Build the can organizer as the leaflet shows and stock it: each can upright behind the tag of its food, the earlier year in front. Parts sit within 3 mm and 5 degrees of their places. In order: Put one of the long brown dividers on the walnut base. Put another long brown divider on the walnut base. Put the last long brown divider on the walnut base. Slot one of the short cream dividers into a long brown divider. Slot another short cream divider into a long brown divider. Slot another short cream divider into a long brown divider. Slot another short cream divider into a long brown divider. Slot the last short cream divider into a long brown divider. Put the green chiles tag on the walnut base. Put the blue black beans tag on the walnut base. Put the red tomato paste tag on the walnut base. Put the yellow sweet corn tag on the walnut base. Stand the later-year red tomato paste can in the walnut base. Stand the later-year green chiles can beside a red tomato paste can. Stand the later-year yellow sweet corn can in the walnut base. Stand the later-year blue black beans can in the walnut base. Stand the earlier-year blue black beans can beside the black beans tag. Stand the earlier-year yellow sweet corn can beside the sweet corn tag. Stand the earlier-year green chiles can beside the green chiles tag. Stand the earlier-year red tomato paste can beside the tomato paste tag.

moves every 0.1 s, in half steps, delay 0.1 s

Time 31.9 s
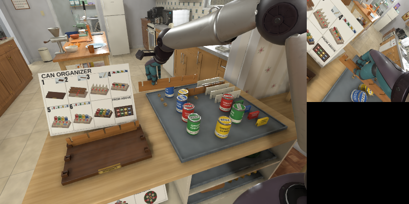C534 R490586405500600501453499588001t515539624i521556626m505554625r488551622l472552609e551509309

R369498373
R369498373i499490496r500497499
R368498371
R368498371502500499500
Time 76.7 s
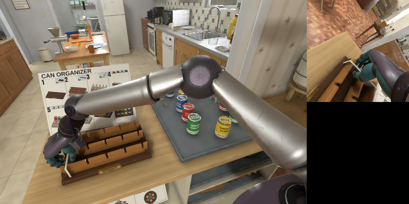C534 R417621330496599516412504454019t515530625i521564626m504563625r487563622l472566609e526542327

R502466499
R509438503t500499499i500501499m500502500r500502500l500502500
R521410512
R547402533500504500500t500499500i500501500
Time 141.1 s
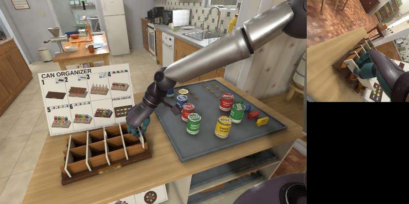C534 R482612352493598519415505447001t515538625i521556625m504552626r487549622l472550609e577513333

R502508499
hold
hold
hold
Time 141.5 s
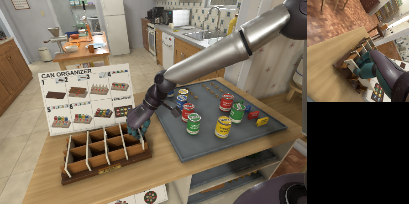C534 R482613352493598520415505447001t515538625i521556625m504552626r488549622l472550609e577513333

hold
R502500499501500497500
hold
R501502497503500497500
R503502497503500497500
R503504497
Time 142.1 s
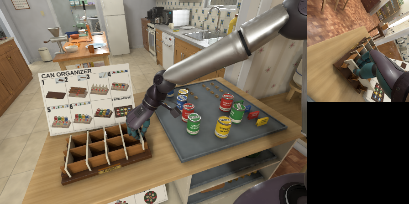C534 R482614352494598520415506447001t515538625i521556625m504552626r488549622l472550609e576513333

R503506495
R501506497
R499504498
R501502502t499512496i500494498m500496498r500498499
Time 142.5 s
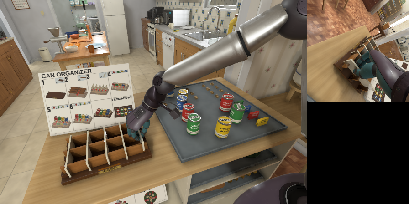C534 R482615351495598521416507447001t515538625i521556625m504552626r488549622l472550609e575513333

R501502504
R505502503
R507504502
R506506500
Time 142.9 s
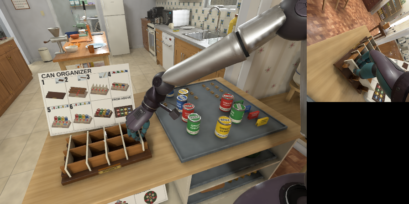C534 R482615352495598521416508447001t516538625i521556625m504552626r487548622l472550609e575514333

R504510499
R502516499
R502520499
R504524499
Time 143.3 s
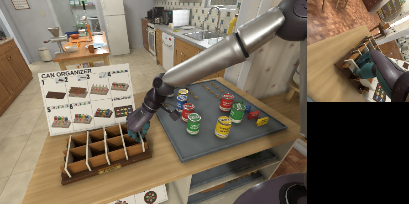C534 R482617352495598521416507447001t516538625i521556625m504553626r487548622l472550609e574514334

R504522499
R504516499
hold
hold
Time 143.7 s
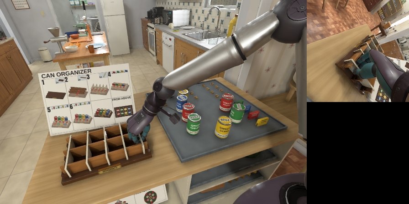C534 R482620352495598521416508447001t516538625i521557625m504553626r487548622l472550609e574516336

hold
R502500499t498509497i500495499m500497499
Rt499503499i500498499m500499499r500499500
Rt500499500i500501500m500501500r500501500l500501500
Rt500497500i500503500m500503500r500504500l500504500
Rt500495500i500505500m500505500r500507501l499505500
Rt499491499i500509499m500511499r500514500l500514500
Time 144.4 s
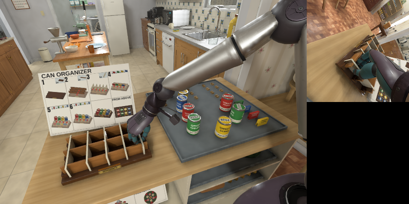C534 R482621352495598521416508447006t516536625i521559626m503555626r487551622l472553609e574516336

Rt499494500i500506500m501509500l500511500
Rt500497500i500501500m501505500
R503496497l501503500
R503482497t500501500
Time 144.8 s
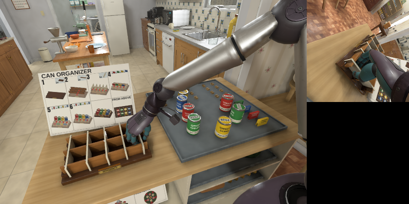C534 R482621352495598521416508447020t515529625i521564625m504564626r487563622l472564609e574516336

R504464499
R502444499
R502430499
R502428499
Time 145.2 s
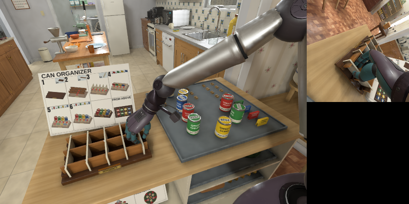C534 R482616352495598521416507447018t515530625i521563625m504564626r487564622l473565609e575513332

R502434499
R502454499
hold
hold
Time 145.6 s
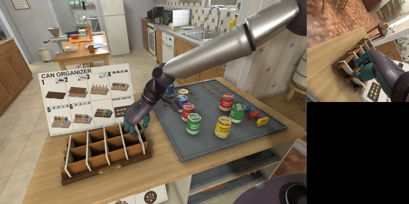C534 R482606352495598521416508447018t515530625i521563625m504564626r487564622l473565609e577510329

hold
hold
hold
Rt500496501i500506502m500502500r501499499
Rt499483502i501520503m500513502r501489492l501495498
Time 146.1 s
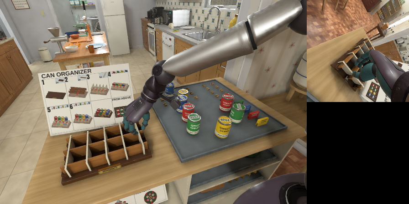C534 R482606352495598521416508447020t515529625i521565626m504564626r487563621l473565609e577510329

Rt500469501i502530501m501528502r502480476l505481488
Rt500464498i502534497m502533501r502478457l507473468
Rt501474496m502526498r502487458l505481458
Ri501512497m501517497r501497474l501494468
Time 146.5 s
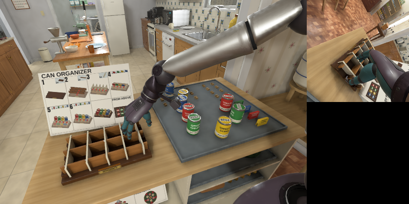C534 R482606352495598521416508447092t515493624i524602625m506598627r490539579l479538578e577510329

Rl500501483
Rr500500498l500500496
Rt500499500r500501496l500500497
Rl500500498
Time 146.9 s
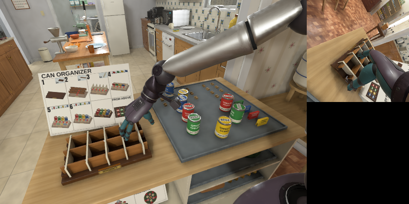C534 R482606352495598521416508447096t515488623i524606624m506606625r490539569l479539562e577510329

hold
R506494500t500508501i500489501m500492500
R522486508t500512501i500485501m500488500
R542478518500504500500t500514501i500486500m500488500
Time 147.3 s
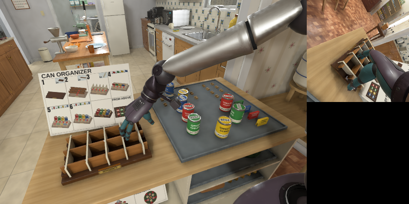C534 R482605352495598521416508447089t515493624i524595626m506599625r490540566l479539560e578510328

R570476531498512501500i500489500m500488500
R594480542496524501500i500488500m500488500
R613488553495538504500i500487500m500488500
R624492560495550504500t500502498i500488500m500488500e561470442
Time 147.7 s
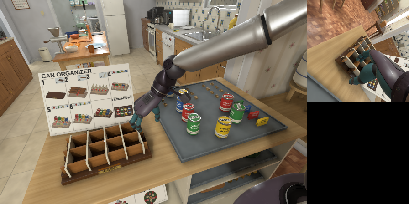C534 R494602358497598520411506455063t515504625i524580625m506584625r490540566l479539560e586507324

R629496562495556504500t500509499i500488500m500488500e552470436
R630498562495558504500t500511500i500495500m500488500
R630498562494560506500t500512500i500495500m500495500
R630498562494560506500t500512500i500497500m500495500
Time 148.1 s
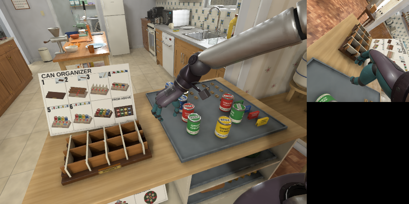C534 R514602367500598518401503484041t515514624i524570625m506570625r490540566l479539560e594502315

R630498562494560506500t500511500m500497500
R630500562495560504500t500501500i500498500
R630500562495560504500t499500500i500499500
R630500562495560504500t500502500m500499500
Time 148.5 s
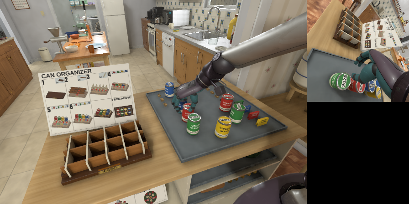C534 R533602377502599514401500515031t515521624i524567625m506568625r490540566l479539560e598500307

R631498563493560504500t500508499i499497499m500497499r500500499l500500499
R630498562493560504500t500502500i500501500m500499500r499500500l500501500
R630498562493560504500t500502500i500501500m500501500l501500500
R630498562495560504500r500500501l500500501
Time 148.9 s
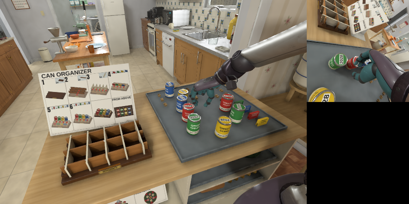C534 R553602387503599510411498546026t515525624i524567625m506566625r490540566l479539560e600500304

R631498563495560504500
R631500563496560506500
R631500563496562506500
R630500562494562506500l500500499
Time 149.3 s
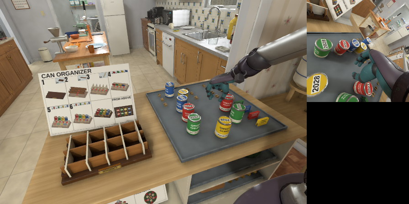C534 R572602397502600506430498571026t515526624i524567625m506568625r490540566l478539560e602500305

R630498562493560504500
R630498560493558504500
R628500560495554504500
R620504557497548503500
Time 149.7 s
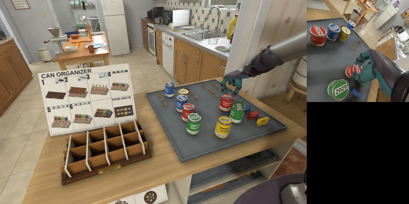C534 R592602406501600501455499589026t515526624i524567625m506568625r490540566l478539559e604501309

R608508550498536501500
R590514541498522501500
R567520530
R547524520
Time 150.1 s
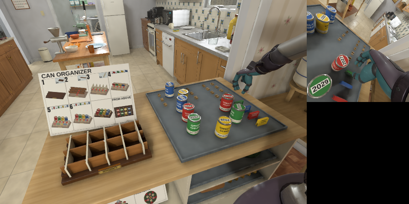C534 R607604413500600500470500595026t515526624i524567625m506568625r490540566l478539559e607504315

hold
hold
hold
hold
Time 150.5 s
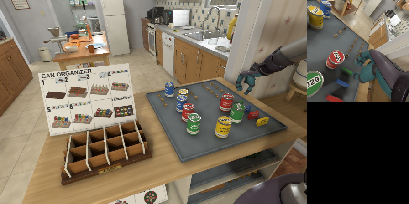C534 R610606415500600500470500595026t515526624i524567625m506568625r490540566l478539559e609506317

hold
hold
R499500498
R499500496
hold
hold
R499498498
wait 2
R499516498
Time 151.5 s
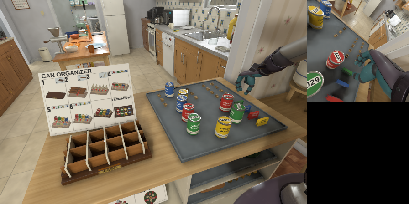C534 R610607415500600500470500595026t515526624i524567625m506568625r490540566l478539559e609506317

R499534498
R499556496
R499568498
R501570497
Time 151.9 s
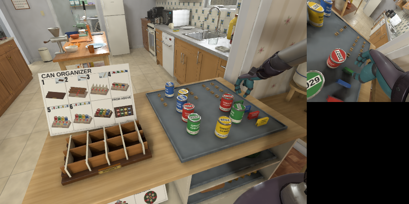C534 R610613415500600500470500595026t515526624i524567625m506568625r490540566l478539559e612508320

R501566497
R499554496
R501540497
R501526497
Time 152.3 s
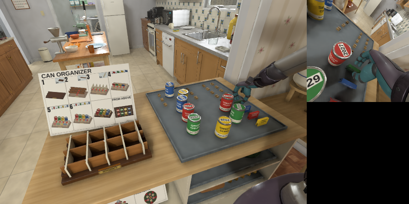C534 R610623415500600500470500595026t515526624i524567625m506568625r490540566l478539559e616512324

hold
hold
Rt500505500i500496500m500495500
hold
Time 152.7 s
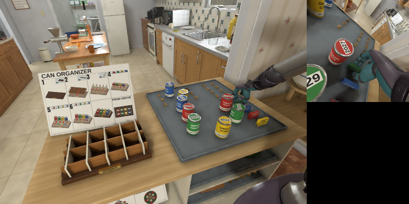C534 R610624415500600500470500595024t515527624i524566625m506567625r490540566l478539559e617513325

Rt500505500i500495500m500495500
Rt500504500i500495500m500495500
Rt500504500i500495500m500495500
Rt500504500i500495500m500495500
